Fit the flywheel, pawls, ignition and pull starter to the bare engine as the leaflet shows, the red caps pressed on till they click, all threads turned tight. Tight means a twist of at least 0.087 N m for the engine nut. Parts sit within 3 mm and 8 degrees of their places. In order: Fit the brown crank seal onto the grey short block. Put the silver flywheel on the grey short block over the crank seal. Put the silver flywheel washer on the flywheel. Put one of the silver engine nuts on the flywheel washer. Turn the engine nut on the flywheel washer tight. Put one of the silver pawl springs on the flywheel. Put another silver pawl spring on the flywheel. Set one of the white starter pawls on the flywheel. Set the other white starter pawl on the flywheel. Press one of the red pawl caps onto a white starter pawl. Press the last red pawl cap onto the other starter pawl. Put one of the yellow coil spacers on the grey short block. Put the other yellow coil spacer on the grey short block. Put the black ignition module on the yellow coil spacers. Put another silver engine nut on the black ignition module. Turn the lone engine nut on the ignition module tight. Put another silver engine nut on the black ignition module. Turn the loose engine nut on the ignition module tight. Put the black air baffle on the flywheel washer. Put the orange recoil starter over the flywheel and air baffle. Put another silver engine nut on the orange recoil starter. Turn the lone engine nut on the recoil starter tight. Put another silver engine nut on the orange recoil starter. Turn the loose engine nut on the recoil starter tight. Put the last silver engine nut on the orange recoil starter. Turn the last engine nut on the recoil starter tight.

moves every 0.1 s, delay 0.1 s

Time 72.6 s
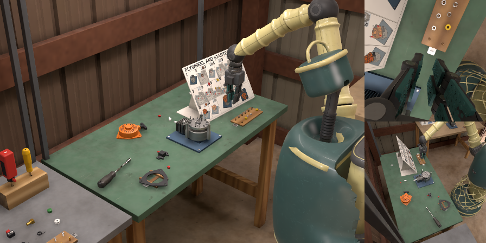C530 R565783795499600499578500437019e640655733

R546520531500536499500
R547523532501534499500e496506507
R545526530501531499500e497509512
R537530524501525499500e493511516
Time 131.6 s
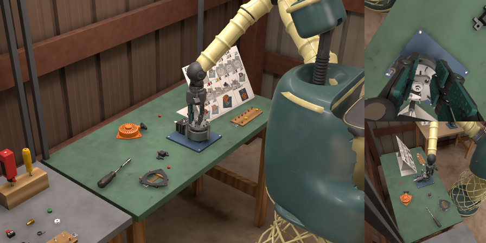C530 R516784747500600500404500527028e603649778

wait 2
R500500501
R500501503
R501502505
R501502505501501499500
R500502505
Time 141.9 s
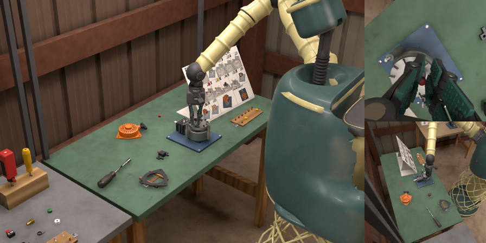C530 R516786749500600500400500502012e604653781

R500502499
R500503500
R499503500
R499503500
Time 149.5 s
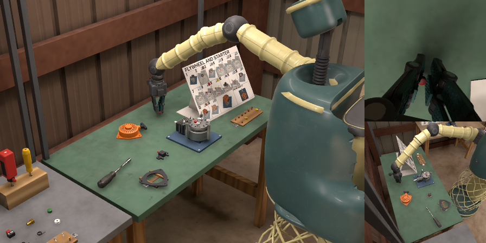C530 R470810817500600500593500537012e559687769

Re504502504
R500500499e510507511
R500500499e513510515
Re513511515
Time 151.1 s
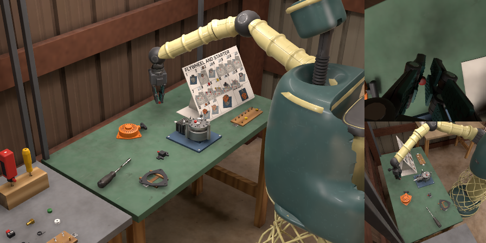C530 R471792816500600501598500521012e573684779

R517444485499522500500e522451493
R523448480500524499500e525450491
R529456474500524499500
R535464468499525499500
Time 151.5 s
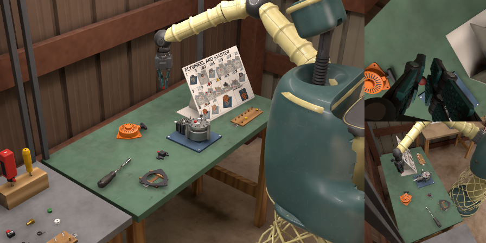C530 R480768809500600501599500488012e583663777

R541476464499526499500e532453486
R544487461499526499500e531458485
R545498460499525499500e526462483
R545506460499525499500e520466481
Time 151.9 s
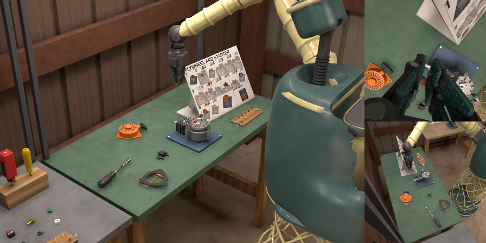C530 R498760793500600501587501451012e597642770

R544514461499523499500e514471480
R543521461499522499500e508475479
R541526463499520499500e500481480
R537530467500518499500e494486482
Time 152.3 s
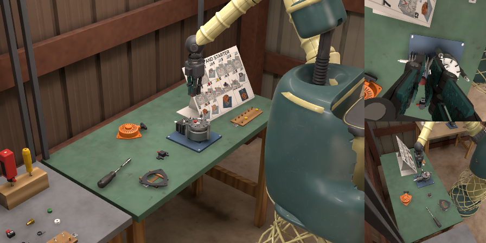C530 R517767777500600500566500424012e603628761

R530532473500514500500
R522531481500510500500
R512527490500506499500
R503520496
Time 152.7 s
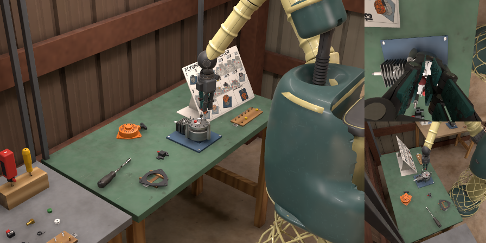C530 R529781766500600500550500413012e598625755

R500510499
R500503500
hold
hold
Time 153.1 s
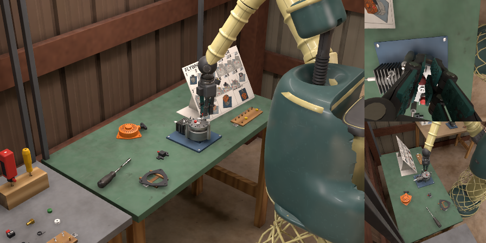C530 R529785766501600500549500413012e594627754

hold
hold
R499500499500500501500
R497500498
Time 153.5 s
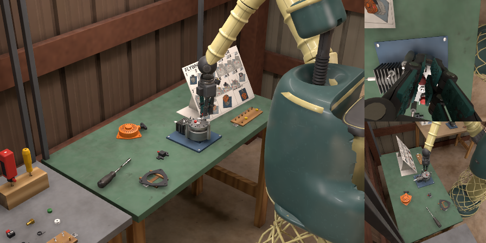C530 R529785766501600500549500413012e594627754

R496501497
R495502497e499503503
R497503498e499503504
R499503499e498502502
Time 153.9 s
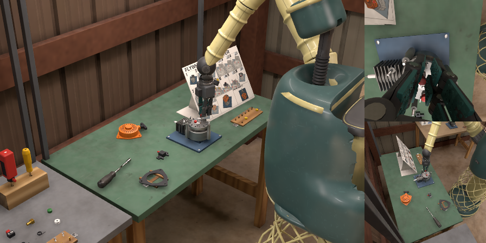C530 R527786765500600500549500413012e593627754

R500503500500500501500e498502501
R500503500e499502500
R500503499e498502500
R500503499e497502500
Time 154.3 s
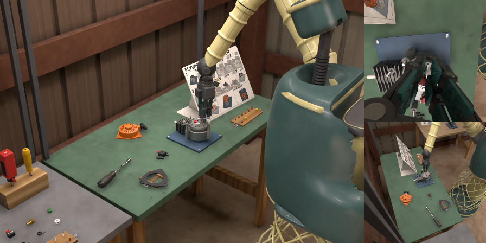C530 R527787765499600500549500413012e592628755

R500503500e497502501
R500503500e498502501
R500503500e498502500
R500504499e497502500
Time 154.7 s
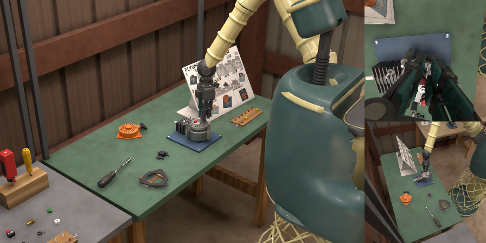C530 R527788765499600500549500413012e591629755

R500503499e497502501
R500504499e496502500
Re497503500
hold
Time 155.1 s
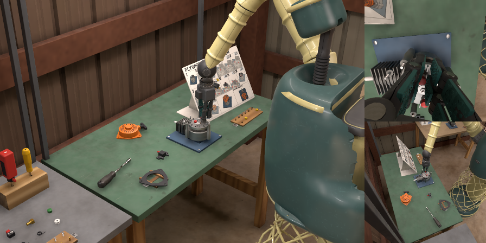C530 R527789765499600500549501413012e591629755

hold
hold
R499500499
R499498499
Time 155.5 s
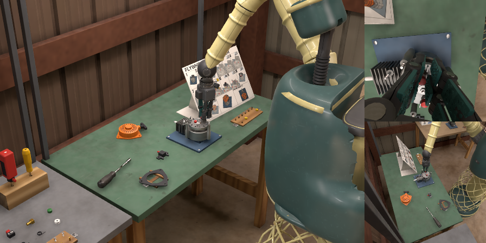C530 R527789765499600500549501413012e591629755

R499497499
hold
hold
R500499499500500500500
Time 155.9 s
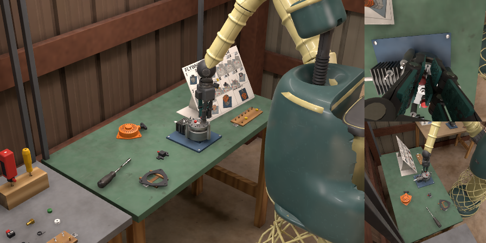C530 R527789765500600500549500413012e591629755

hold
hold
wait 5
R500499499500500500510
R500499499500500500505
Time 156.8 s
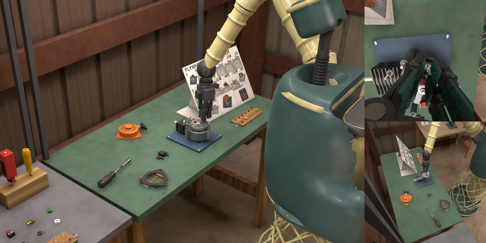C530 R527789765500600500549500413012e590629755

R500498499
hold
R500499500
hold
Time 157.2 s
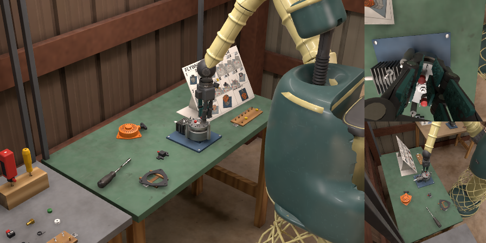C530 R527789765500600500549500413017e591629755

R500497500
R503488502
R510481507499500500506
R526481517499501500500e536489509
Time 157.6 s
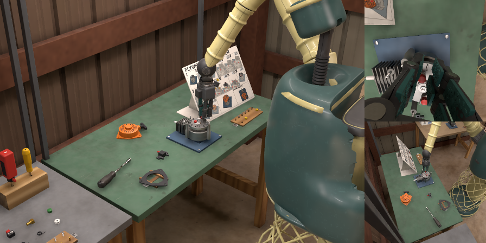C530 R528786766500600500549500413017e593627754

R541485527500502500500e545490513
R549492534500503500500e547494515
R552498536500503500500e546498516
R552504536500503500500e543502516
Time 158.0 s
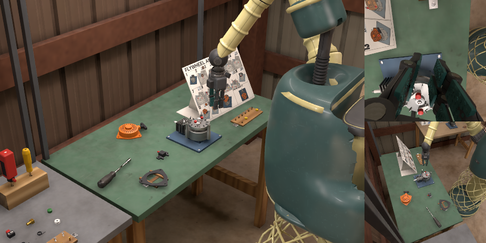C530 R544780777499600500546500411023e611624760

R552508536500504500500e540505515
R553513536500504499500e536509515
R551518535501504499500e531512516
R548525534501503499500e524516519
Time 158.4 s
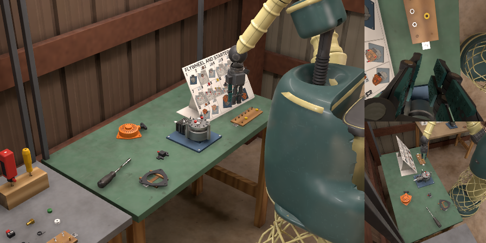C530 R566783793499600499542500409023e630626767

R543531530500503499500e516520520
R533538522501503499500e502523520
R522540514501502499500e490524518
R509532507e485519514
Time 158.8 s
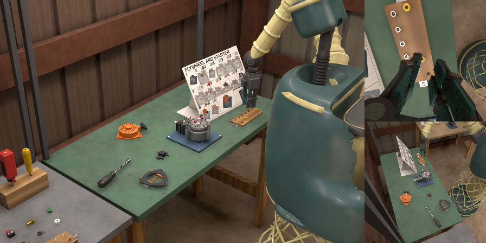C530 R585797806499600499537499407023e639635777

R502522502
R500510499
hold
hold
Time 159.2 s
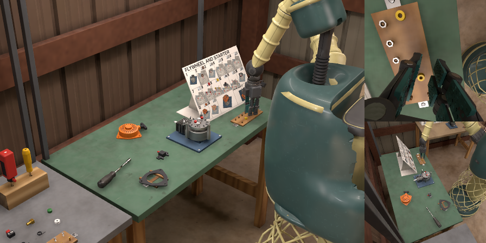C530 R588807808500600499537499407023e634642781

R500500500
hold
hold
R499501499
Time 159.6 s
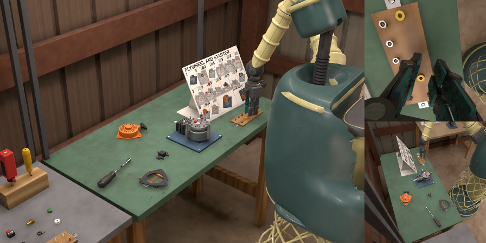C530 R588807808500600500537500407023e633642781

R496503498
R494505498
R494506498
R496507498
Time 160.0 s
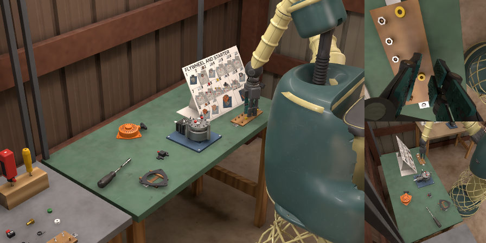C530 R586809807500600500537500407023e631643781

R499509499
R500508499
R499505500
hold
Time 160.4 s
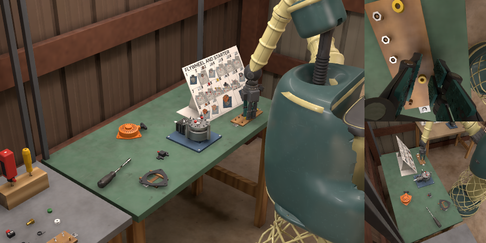C530 R585813807500600500537500407023e628645783

R500500499
R500500499501500500477
R500500499
hold
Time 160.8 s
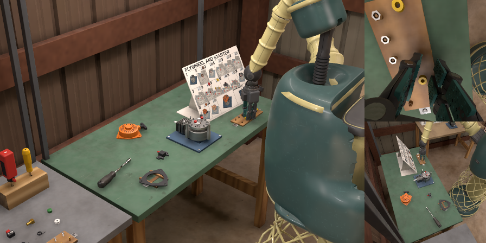C530 R585813807500600500537500407023e626645782

hold
hold
hold
hold
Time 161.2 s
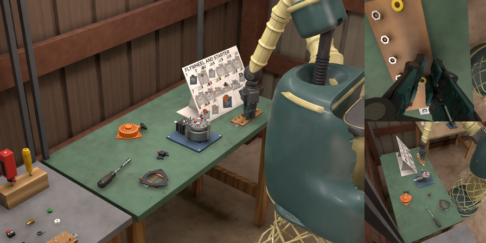C530 R585813807500600500537501407013e626645782

hold
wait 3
R500498499
R500496499
R500494500
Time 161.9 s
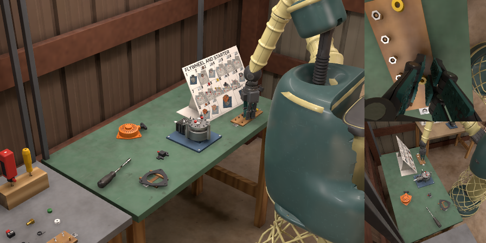C530 R585813807500600500537501407012e626645782

R500492500
R500489500e511495498
R499489499e511495498
R500494499e505497498
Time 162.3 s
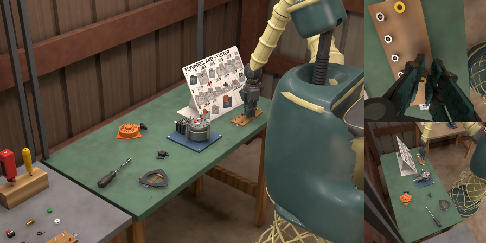C530 R585810807500600500537501407012e629643781

Re501499499
hold
hold
R496489498500498500500
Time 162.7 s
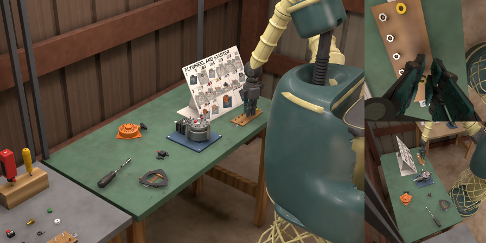C530 R585808807500600500537500407012e630642781

R490478496500496500500
R479470492500491500500
R467466488500487500500
R458467484499483499500e499489491
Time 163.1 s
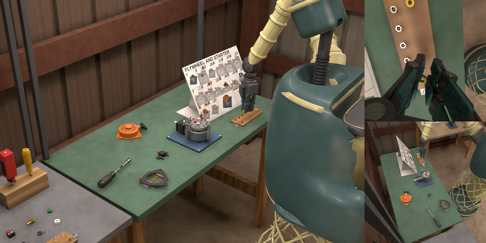C530 R581800806499600501544501410012e632637777

R452470482499480499500e497495495
R449474482500478500500e492498497
R448477482500477501500
R446480481499477501500
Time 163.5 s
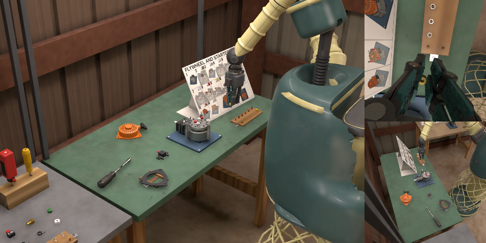C530 R560787798500600501568500427012e629633774

R446483480499477501500e480507502
R445486481500477501500e477509503
R444490481500478501500e471511502
R444496480500480500500e466514501
